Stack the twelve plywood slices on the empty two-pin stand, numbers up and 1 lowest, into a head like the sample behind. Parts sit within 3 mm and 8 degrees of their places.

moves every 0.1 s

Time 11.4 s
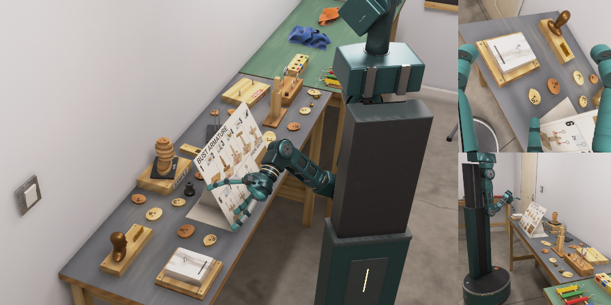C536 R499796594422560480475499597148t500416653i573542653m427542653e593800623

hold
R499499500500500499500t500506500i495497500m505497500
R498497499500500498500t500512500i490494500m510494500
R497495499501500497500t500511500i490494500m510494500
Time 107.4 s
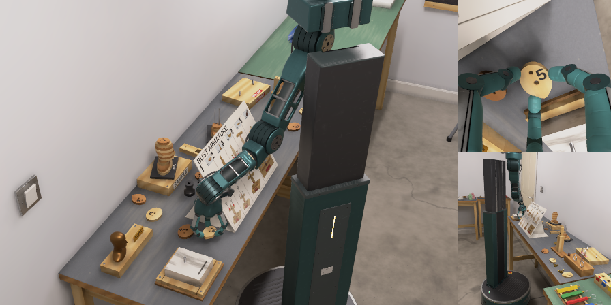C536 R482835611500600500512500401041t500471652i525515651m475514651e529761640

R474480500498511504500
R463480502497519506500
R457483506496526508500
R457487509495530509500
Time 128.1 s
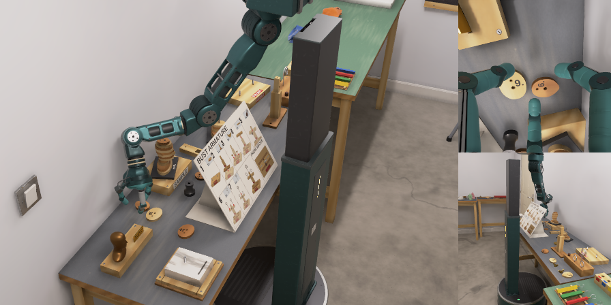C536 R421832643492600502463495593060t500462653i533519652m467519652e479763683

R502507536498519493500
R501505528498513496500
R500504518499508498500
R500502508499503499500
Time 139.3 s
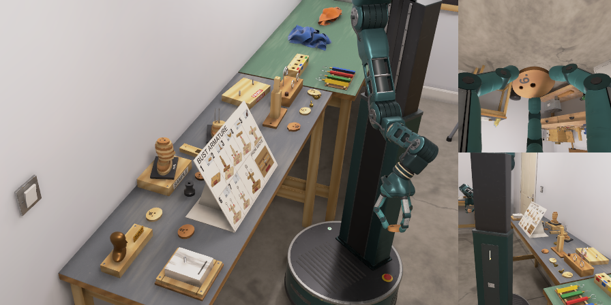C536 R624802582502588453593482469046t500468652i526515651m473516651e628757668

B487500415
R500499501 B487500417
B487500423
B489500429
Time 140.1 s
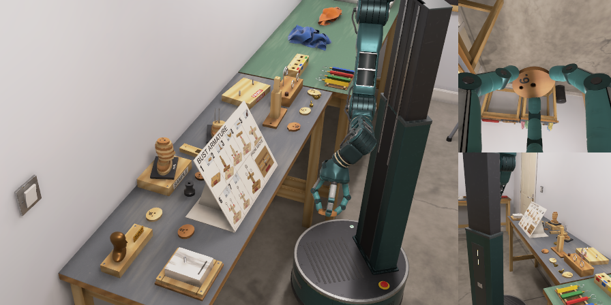C536 R577802600485588456576481438046t500468652i526515651m473516651e611757678

Ri489495496m511492496
R501500499i489495496m511492496
Ri489495496m511492496
Ri489495496m511492496
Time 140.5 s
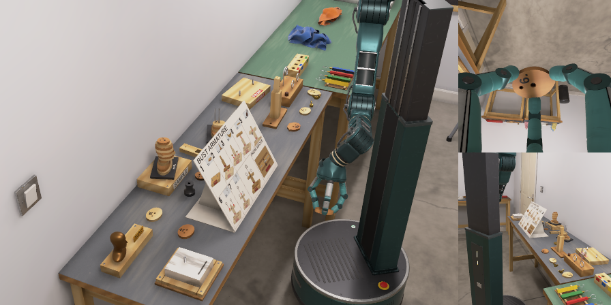C536 R575801601484588456575482436046t500468652i526515651m473516651e611757679

Ri489495496m511492496
Ri489495496m511492496
Ri489495496m511492496
Ri489495496m511492496
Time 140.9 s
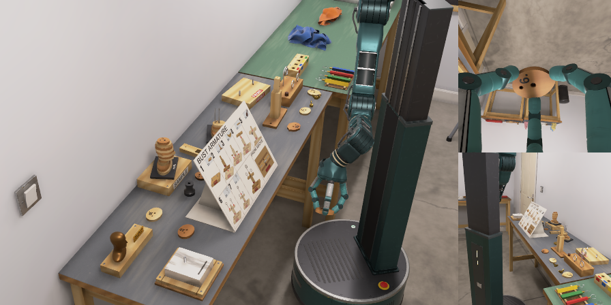C536 R576801600484588456575482436046t500468652i526515651m473516651e611757678

Ri489495496m511492496
Ri489495496m511492496
Ri489495496m511492496 B500500500
R498493503i489495496m511492496
R495484506500500501500i489495496m511492496
R488476514501499503500i489495496m511492496
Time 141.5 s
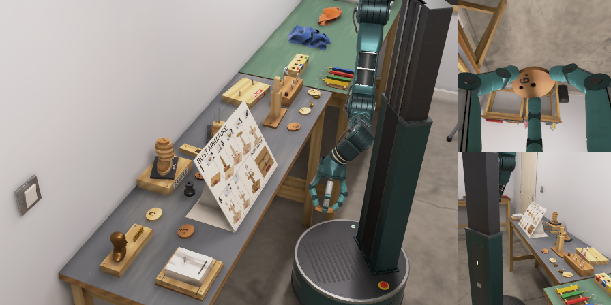C536 R575798601484588456575482437046t500468652i526515651m473516651e611757679

R481472523502499504500i489495496m511492496
R474472533502499505500i489495496m511492496
R470474538503498505500i489495496m511492496
R469479542504498506500i489495496m511492496
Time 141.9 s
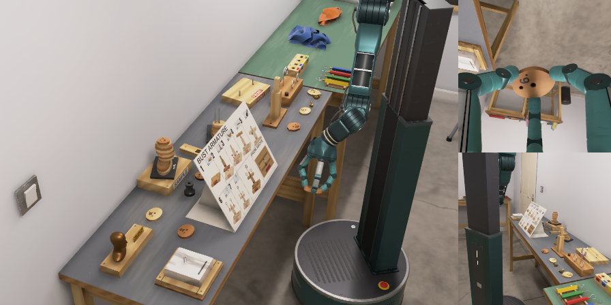C536 R565787613479588458578489438046t500468652i526515651m473516651e608761684

R468481543504499506500i488495496m511492496
R468484544504500505500i488495496m511492496
R469485544504500505500i489495496m511492496
R470486545504500504500i489495496m511492496
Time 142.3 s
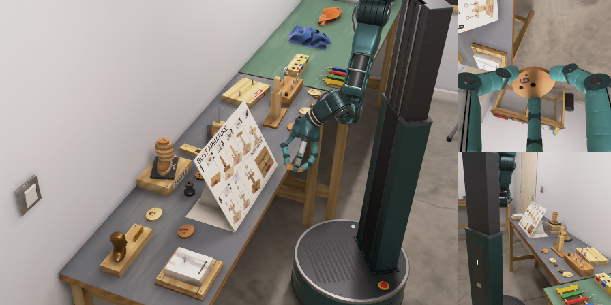C536 R552780632473589463579498438046t500468652i526515651m473516651e604765692

R470486546504500504500i488495496m511492496
R470487547505500503500i488495496m511492496
R471488547505501503500i488495496m511492496
R471488547505501502500i488495496m511492496
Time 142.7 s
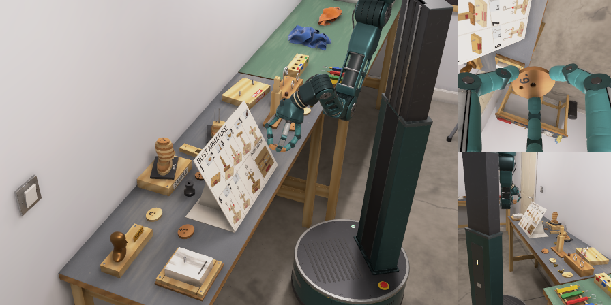C536 R539775651469590468579505438046t500468652i526515651m473516651e599768699

R472489547505502502500i488495496m511492496
R472489548505502502500i488495496m511491496
R473490549505502501500i488495496m511491496
R473491549505501501500i488495496m511491496
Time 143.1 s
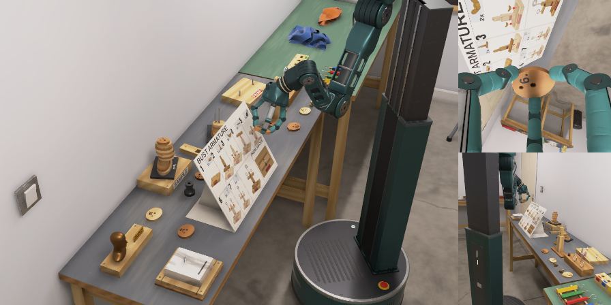C536 R528770671467591475577511437046t500468652i526515651m473516652e593768706

R473492549505501501500i488495496m511491496
R474494550505502500500i488495496m511491496
R474494550505502499500i488495496m511491496
R474496550504502499500i489495496m511491496
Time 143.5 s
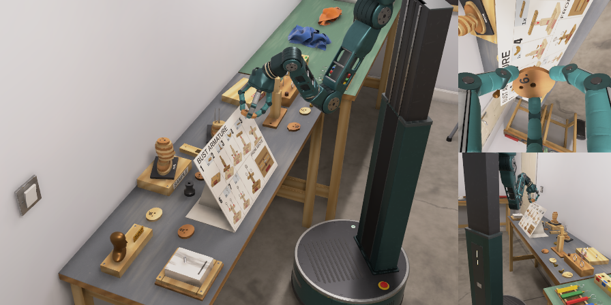C536 R517768692467593482576515437046t500468652i526515652m473516652e586768713

R474498550504502499500i489495496m511491496
R476501551504502498500i489495496m511491496
R477503551505502498500i489495496m511491496
R478507552504502497500i489495496m511491496
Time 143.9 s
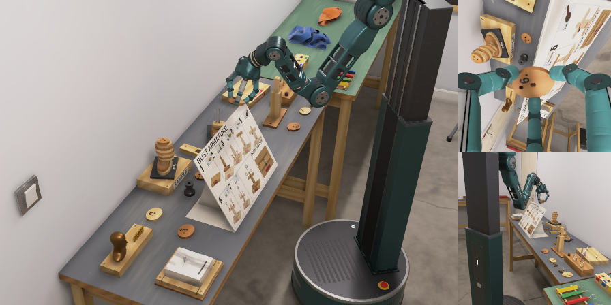C536 R506768713469594488575516436046t500468652i526515651m473516652e579766721

R479511551504502496500i489495496m511491496
R480515551504502496500i489495496m511491496
R482519549504502495500i489495496m511491496
R485525548503502494500i489495496m511491496
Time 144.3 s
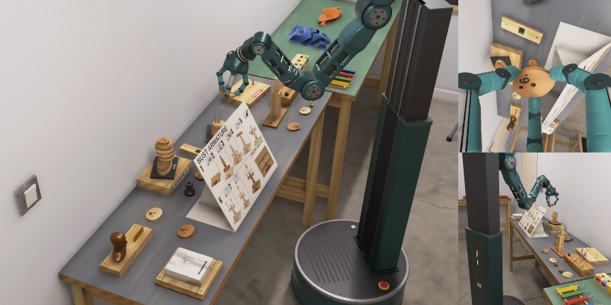C536 R498774734475597494574515435046t500468652i526515651m473516652e575764731

R487529547503502494500i489495496m511491496
R488532545502502493500i489495496m511491496
R489534543502502492500i489495496m511491495
R490537542502502492500i489495496m511491495
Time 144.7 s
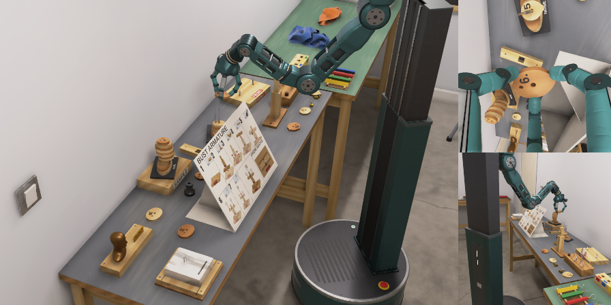C536 R493787753486599497574509433046t500468652i526515651m473516652e572763739

R492539539502502492500i489495496m511491495
R493538535501502493500i489495496m511491496
R494535529501501493500i489495496m511491496
R496527522501501495500i489495496m511491496
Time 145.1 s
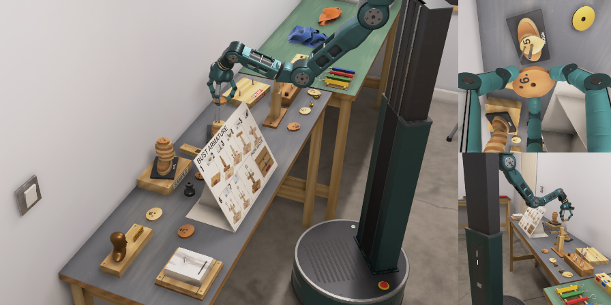C536 R490803768497600499573501431046t500468652i526515651m473516652e568759745

R498519514501500497500i489495496m511491495
R499510506501500499500i489495496m511491495
R500504501i489495496m511491495
Ri489495496m511491496
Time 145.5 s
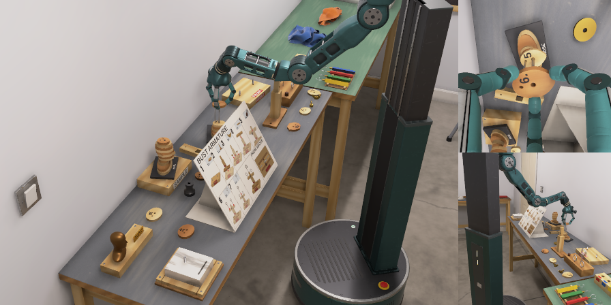C536 R490808772501600499573499431046t500468652i526515651m473516652e567757747

Ri489495496m511491496
Ri489495496m511491496
R500503500i489495496m511491495
R499508500i489495496m511491495
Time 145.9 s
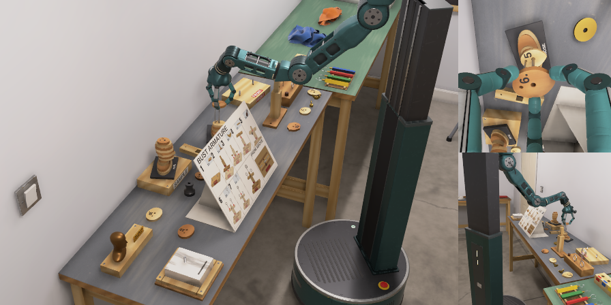C536 R490808772500600500573500431046t500468652i526515651m473516652e567757747

R500510500i489495496m511491495
R500509499i489495496m511491495
R500510499i489495496m511491495
R500513500i489495496m511491496
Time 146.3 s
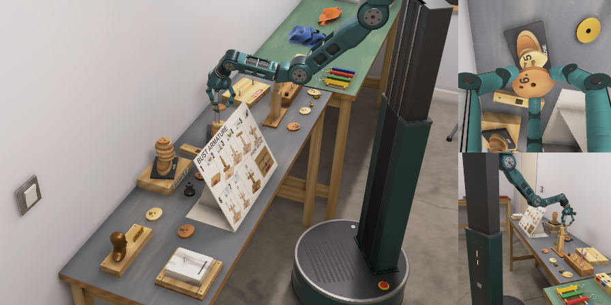C536 R490812771500600500573499431046t500468652i526515651m473516652e567758746

R500521500i489495496m511491496
R500530500i489495496m511491496
R500532500i489495496m511491495
R500528500i489495496m511491495
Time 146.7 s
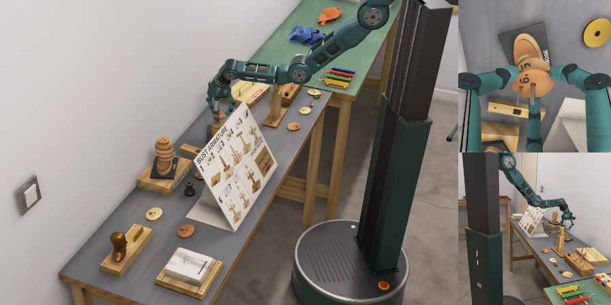C536 R490823771501600500573499431046t500468652i526515651m473516652e566757747

R500519500i489495496m511491495
R500511500t500508498i491496497m510492497
R500504500t500503499i496498499m504497499
Rt500499500i501500500m499500500
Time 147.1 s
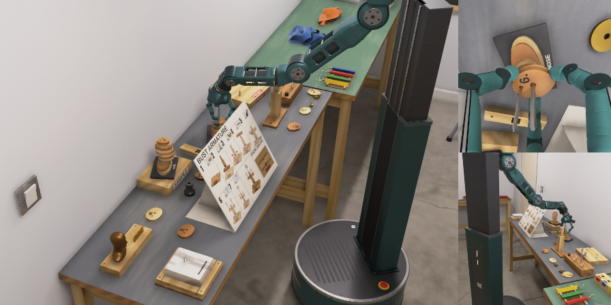C536 R490829772500600500573499431047t500468652i527515652m473516652e565756747

Rt500499500
Rt500498500i501501500m499501500
Rt500498500i502501500m498501500
Rt500497500i503502500m497502500
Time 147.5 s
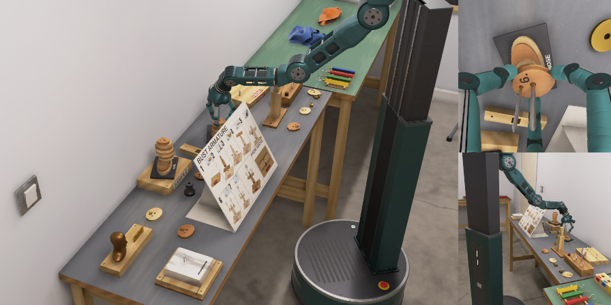C536 R490829772500600500573500431051t500465652i529516652m471517652e565756747

Ri504502500m497502500
Rt500498500
Rt500498500i502501500m498501500
Ri502501500
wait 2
